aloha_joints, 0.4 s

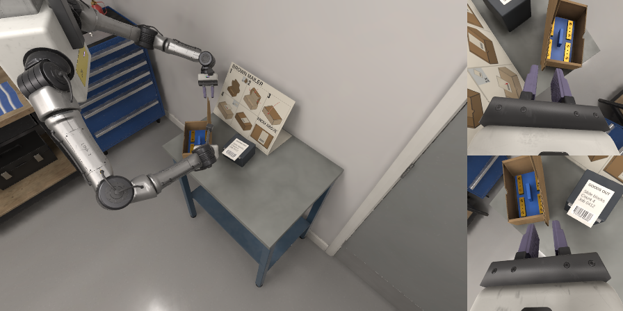R joints 23 50 -41 93 96 -55 -67, 480 -259 1030, 15 72 -68, 98 -21 0, 27. L joints 47 26 -62 68 100 -67 -80, 552 82 1029, -15 -72 -68, -98 21 0, 26. Torso joints 585. Base. Camera 412 -1005 1949, 14 59 -79, 97 -25 -1
[0.821, 0.449, -1.083, 1.188, 1.738, -1.166, -1.399, 0.28, 0.395, 0.877, -0.723, 1.617, 1.674, -0.966, -1.176, 0.28, 0.585, 0.000, 0.000, 0.000]

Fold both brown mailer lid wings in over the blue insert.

[0.801, 0.412, -1.091, 1.161, 1.714, -1.127, -1.393, 0.28, 0.394, 0.832, -0.744, 1.594, 1.628, -0.932, -1.141, 0.28, 0.585, 0.000, 0.000, 0.000]
